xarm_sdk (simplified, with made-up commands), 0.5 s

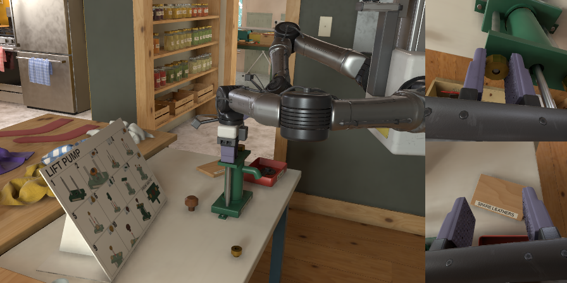R 494 -213 213, 75 -25 -62, -32 -95 0, 57. L 533 109 176, 0 0 -100, -24 -97 0, 25. Base. Camera 534 1226 617, 4 -94 -33, -100 -5 3
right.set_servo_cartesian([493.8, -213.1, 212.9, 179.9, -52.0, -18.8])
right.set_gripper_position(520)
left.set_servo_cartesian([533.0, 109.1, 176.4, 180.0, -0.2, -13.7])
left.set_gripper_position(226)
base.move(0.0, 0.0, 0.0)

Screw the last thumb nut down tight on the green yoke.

right.set_servo_cartesian([493.6, -213.0, 212.8, 179.9, -52.0, -18.7])
left.set_servo_cartesian([532.9, 109.3, 176.6, 180.0, -0.2, -39.2])
left.set_gripper_position(362)
base.move(-0.1, 0.1, 0.0)
